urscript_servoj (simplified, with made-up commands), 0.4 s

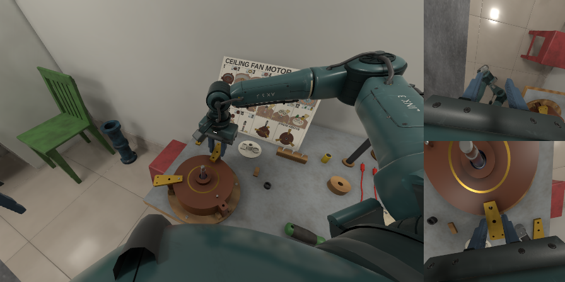R joints 94 40 -105 105 -90 77 -72, 443 -158 87, -1 0 -100, 69 72 0, 30. L joints 132 80 -127 129 -82 89 -89, 331 328 182, 0 0 -100, 70 -71 1, 46. Torso joints 397. Base. Head -18 46. Camera 106 -26 506, 66 -22 -72, -32 -95 0
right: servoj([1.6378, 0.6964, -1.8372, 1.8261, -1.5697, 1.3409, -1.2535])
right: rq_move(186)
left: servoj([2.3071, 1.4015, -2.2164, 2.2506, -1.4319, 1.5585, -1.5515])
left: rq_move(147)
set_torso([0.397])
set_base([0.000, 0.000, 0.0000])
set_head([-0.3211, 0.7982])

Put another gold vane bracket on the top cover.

right: servoj([1.6213, 0.6941, -1.8449, 1.8245, -1.5887, 1.3257, -1.2530])
right: rq_move(252)
left: servoj([2.3068, 1.4006, -2.2164, 2.2498, -1.4315, 1.5582, -1.5516])
